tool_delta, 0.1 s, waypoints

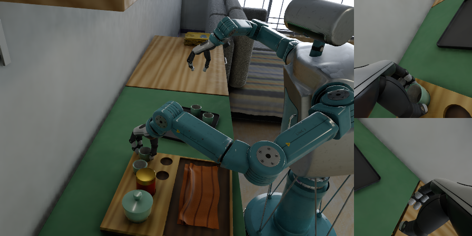R 133 509 1280, 0 100 0, -100 0 10, 39, tips 15 20 125, 21 74 125, 4 74 125. L -70 613 767, 0 100 0, 77 0 -63, 37, tips 16 -18 125, 22 -71 126, 4 -70 125. Base. Camera 659, 3 52 85, 100 -6 0

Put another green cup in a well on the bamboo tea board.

R501501500500500500499t500500500i500499500m500500500 L500500500499499500502t500502500i500498500m500498500 B500500500
